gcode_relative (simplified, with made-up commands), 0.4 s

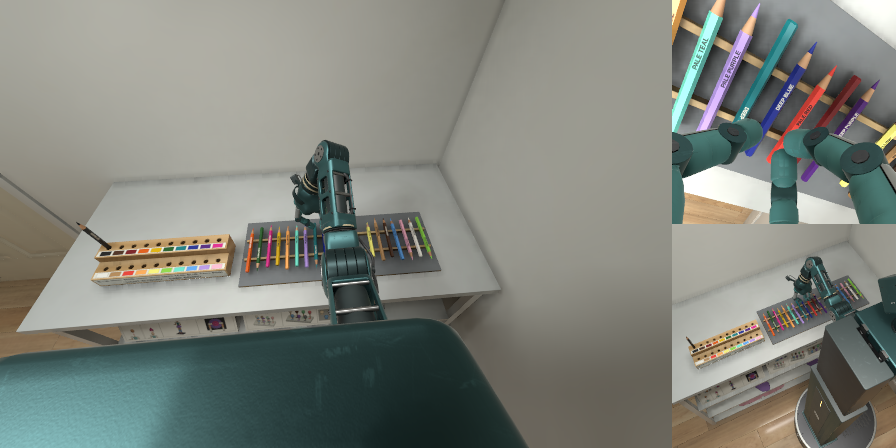R 32 549 116, 14 0 -99, 99 1 14, 13, tips 0 -26 152, 8 4 153, -8 5 153. Base. Head 85 52. Camera 37 75 717, 5 61 -79, 100 -9 0

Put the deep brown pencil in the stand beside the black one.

G91 G1 X0.0 Y0.0 Z0.0 A0.0 B0.0 C0.0 S11.9
M100 (base) 112.4 0.0 0.0
